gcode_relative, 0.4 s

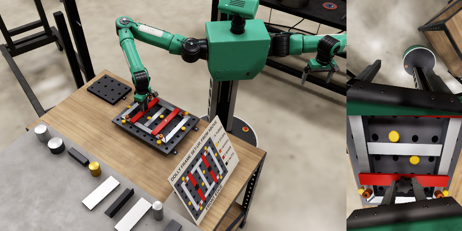R 268 -527 98, 0 0 -100, 88 -47 0, 37. L 382 333 332, 0 0 -100, 0 -100 0, 110. Base. Camera 1555 -395 1411, -68 2 -74, 5 100 -3

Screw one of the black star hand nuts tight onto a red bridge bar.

T1 G91 G1 X0.0 Y-0.2 Z0.3 A-0.3 B0.2 C-29.7 S26.9
